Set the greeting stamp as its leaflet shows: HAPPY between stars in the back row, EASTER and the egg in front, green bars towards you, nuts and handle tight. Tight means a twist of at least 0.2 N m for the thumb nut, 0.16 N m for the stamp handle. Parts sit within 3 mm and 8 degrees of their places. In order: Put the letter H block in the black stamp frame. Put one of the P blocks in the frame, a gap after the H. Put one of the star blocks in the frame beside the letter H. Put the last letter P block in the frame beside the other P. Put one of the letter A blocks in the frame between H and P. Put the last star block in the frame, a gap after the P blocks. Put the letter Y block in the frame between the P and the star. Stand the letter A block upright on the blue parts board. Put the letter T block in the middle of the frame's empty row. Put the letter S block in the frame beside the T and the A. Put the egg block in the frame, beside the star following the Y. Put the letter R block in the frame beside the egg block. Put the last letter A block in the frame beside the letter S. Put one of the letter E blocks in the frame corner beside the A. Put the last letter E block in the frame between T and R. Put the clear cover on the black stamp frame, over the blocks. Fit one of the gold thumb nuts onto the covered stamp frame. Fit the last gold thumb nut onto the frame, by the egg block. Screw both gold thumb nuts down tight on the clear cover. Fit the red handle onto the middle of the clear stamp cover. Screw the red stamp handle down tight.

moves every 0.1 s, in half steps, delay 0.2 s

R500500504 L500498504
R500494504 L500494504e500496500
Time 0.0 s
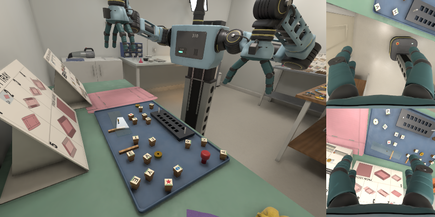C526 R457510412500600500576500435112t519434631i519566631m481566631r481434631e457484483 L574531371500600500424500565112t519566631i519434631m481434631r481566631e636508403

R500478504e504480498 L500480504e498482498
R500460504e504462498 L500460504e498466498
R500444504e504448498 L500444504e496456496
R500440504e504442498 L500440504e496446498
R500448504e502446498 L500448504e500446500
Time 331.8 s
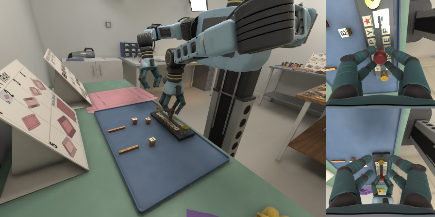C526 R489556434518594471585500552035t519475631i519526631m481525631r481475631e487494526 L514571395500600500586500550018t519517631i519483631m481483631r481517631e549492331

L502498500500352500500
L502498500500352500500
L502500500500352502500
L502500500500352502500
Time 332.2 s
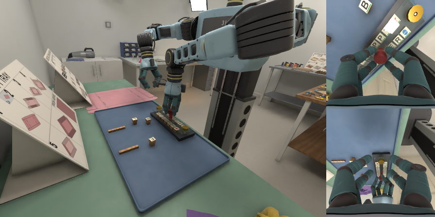C526 R489556434518594471585500552035t519475631i519526631m481525631r481475631e487494526 L514571395500600500523500597018t519517631i519483631m481483631r481517631e550494331

L504500500500352500500
L504500500500352500500
L502498500500352500500e504516500
L502500500500352500500
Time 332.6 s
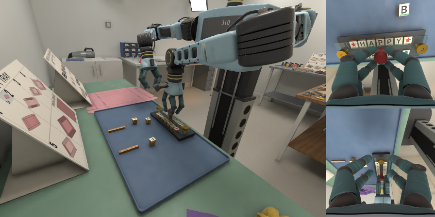C526 R489556434518594471585500552035t519475631i519526631m481525631r481475631e487494526 L514571395500600500446500584018t519517631i519483631m481483631r481517631e551497330

L502498500500352500500
L504500500500352500500
L504500500500352500500
L502500500500352500500
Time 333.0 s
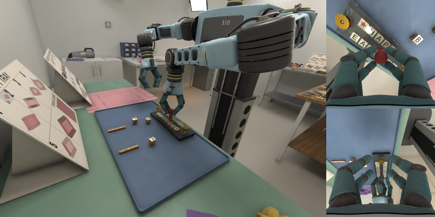C526 R489556434518594471585500552035t519475631i519526631m481525631r481475631e487494526 L514571395500600500402500518018t518517631i519483631m481483631r481517631e552500330

L502500500500352500500
L502500500500352500500
L502500498500352500500e506522501
L502498500500352500500
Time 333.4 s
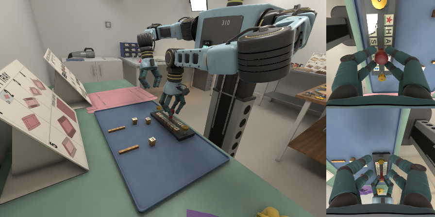C526 R489556434518594471585500552035t519475631i519526631m481525631r481475631e487494526 L514571395500600500419500442018t518517631i519483631m481483631r481517631e553505330

L502498498500354500500
L504498500500366500500
L504500500500384500500
L504500500500420500500
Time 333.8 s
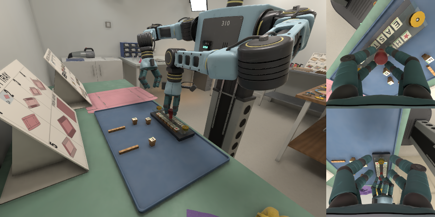C526 R489556434518594471585500552035t519475631i519526631m481525631r481475631e487495526 L514571395500600500486500401018t519517631i519483631m481483631r481517631e554508330

hold
hold
L502500500500494502500
hold
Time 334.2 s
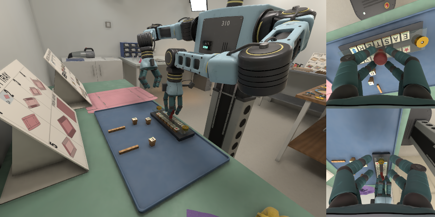C526 R489556434518594471585500552035t519475631i519526631m481525631r481475631e487495526 L514571395500600500528500404018t519517631i519483631m481483631r481517631e555512330

hold
hold
Lt500495500i500505500m500505500r500495500
hold
Lt500495500r500495500
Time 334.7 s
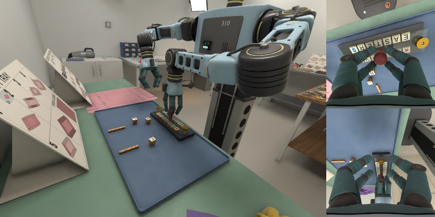C526 R489556434518594471585500552035t519475631i519526631m481525631r481475631e487495526 L514571395500600500530500405018t519517631i519483631m481483631r481517631e556512330

Lt500495500i500505500m500505500r500495500
Lt500495500i500505500m500499500r500500499
Lt500495500m500499500r500501500
Lt500495500i500505500
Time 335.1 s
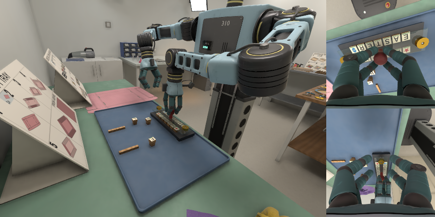C526 R489557434518594471585500552035t519475631i519526631m481525631r481475631e487495526 L514571395500600500530500404007t519511631i519488631m481487631r481513631e556512330

Lt500498499i500502499m500504499r500497499
Lt500496498i500506497m500509497r500491497
L502498500500506500500t500495497i500508496m500511496r500489496
L502498500500514500500i500508496m500511496
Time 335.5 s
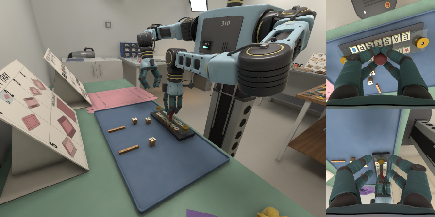C526 R489556434518594471585500552035t519475631i519526631m481525631r481475631e487495526 L514571395500600500530500404000t519507631i519492631m481487631r481513631e556512330

L502498500500526500500
L504498500500542500500
L504498500500578500500
L504498500500612500500
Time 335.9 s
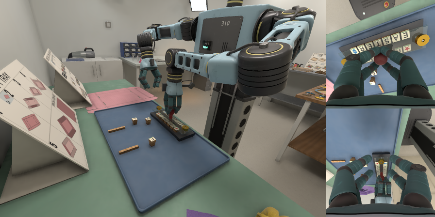C526 R489557434518594471585500552035t519475631i519526631m481525631r481475631e487495526 L514571395500600500521500402000t519506630i519493630m481490630r481510630e555512330

L504498500500638500500
L504498500500652500500t500494497i500509496m500510496r500490496e488466499
L504498500500656500500i500510495m500511495r500488495
L504498500500658500500t499493497i500511495m500511495
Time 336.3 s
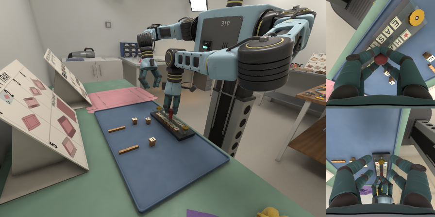C526 R489557434518594471585500552035t519475631i519526631m481525631r481475631e487495526 L514571395500600500463500407000t519506630i519493630m481491630r481510630e554509330

L504498498498658500500
L502498498500658500500r500489495
L502498500500658500500
L502498500500658500500
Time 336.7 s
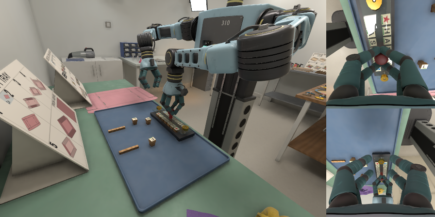C526 R489557434518594471585500552035t519475631i519526631m481525631r481475631e487494526 L514572395500600500405500468000t519505630i519493630m481493630r481509630e553504330

L502498500500660500500
L502498500500660502500e492470501
L504498502500660500500
L504498502500658500500
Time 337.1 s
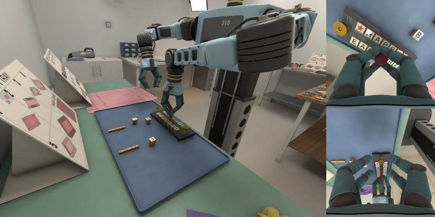C526 R489557434518594471585500552035t519475631i519526631m481525631r481475631e487494526 L514572395500600500414500551000t519505630i519493630m481493630r481509630e551500330

L504498502500658500500
L504498502500658500500
L504498502500658500500
L504498502500658500500
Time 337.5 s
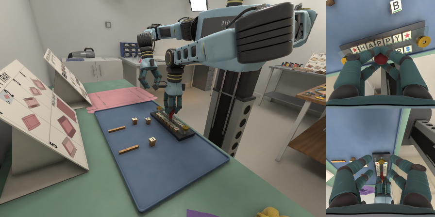C526 R489557434518594471585500552035t519475631i519526631m481525631r481475631e487494526 L514572394500600499483501599000t519505630i519493630m481493630r481508630e550496331

L504498502500660500500
L504498502500660498500
L506498501500660498500
L506498501500658498500
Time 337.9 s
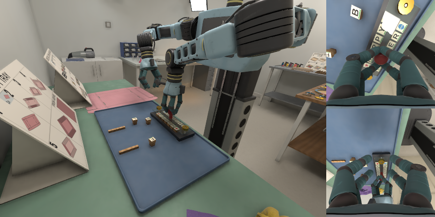C526 R489557434518594471585500552035t519475631i519526631m481525631r481475631e487494526 L514572395499600499564501577000t519505630i519493630m481493630r481508630e549493331

L506498499500658500500
L504498500500656500500
L504498500500644500500e494482503
R504498500 L506498499500624498500
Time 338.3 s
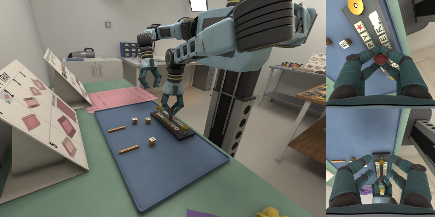C526 R489557434518594471585500552035t519475631i519526631m481525631r481475631e487494526 L514572395500600500600500501000t519505630i519493630m481493630r481508630e549491332

L506498499500586498500
hold
L506498499500520500500
hold
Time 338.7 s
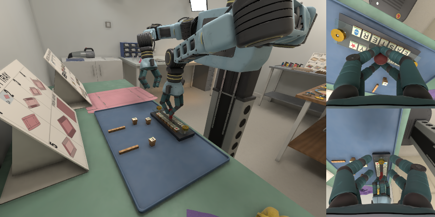C526 R489557434518594471585500552035t519475631i519526631m481525631r481475631e487494526 L514572395500600500581500441000t519505630i519493630m481493630r481508630e548488332

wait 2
Lt499494497
Lt499498498i500507496m500505497r500494497
Lt499506500i500498499m500497500r500502500
Lt499511501i500492501m500491501r500508501
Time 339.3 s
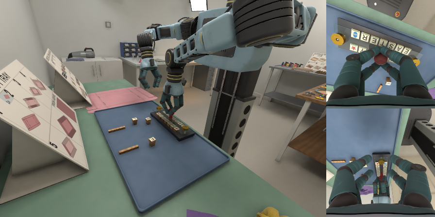C526 R489557434518594471585500552035t519475631i519526631m481525631r481475631e487494526 L514572395500600500578500437000t519505630i519493630m481493630r481508630e548488332

Lt499512501i500491501m500491501r500509501
Lt499510501i500491501m500491501r500509501
Lt500503501m500494501
Li500498500m500498500r500501500
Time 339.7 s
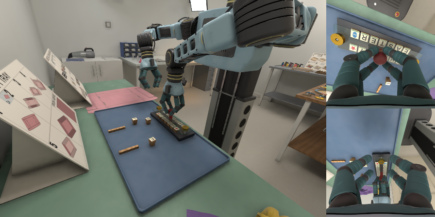C526 R489556434518594471585500552035t519475631i519526631m481525631r481475631e487494526 L514572395500600500578500437010t519514631i519487631m481486630r481513631e548488332

L500500500500498500500m500501500
L502500500500484500500t500499500i500501500r500499500
L502498500500464500500
L502498500500428500500
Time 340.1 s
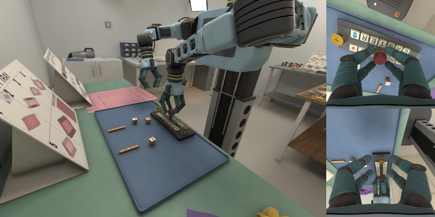C526 R489556434518594471585500552035t519475631i519526631m481525631r481475631e487494526 L514572395500600500578500437019t518517631i519482631m481482631r481517631e548488332

L502498500500394502500
L502500498500370502500
L504500498500358502500
L504500498500354500500
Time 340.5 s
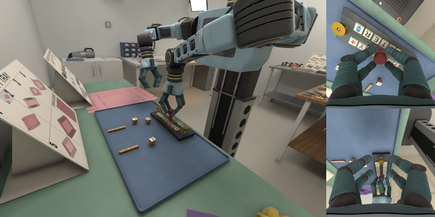C526 R489556434518594471585500552035t519475631i519526631m481525631r481475631e487494526 L514571395500600500594500465017t518517631i519483631m481483631r481517631e548489332

L504500500500352500500
L502500500500352500500e504510496
L502500500500352502500
L502498500500352502500
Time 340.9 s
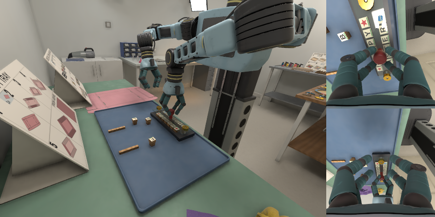C526 R489556434518594471585500552035t519475631i519526631m481525631r481475631e487494526 L514572395500600500591500541017t518517631i519483631m481483631r481517631e549492331

L502498500500352502500
L504498500500352500500
L504500500500352500500
L504500500500352500500
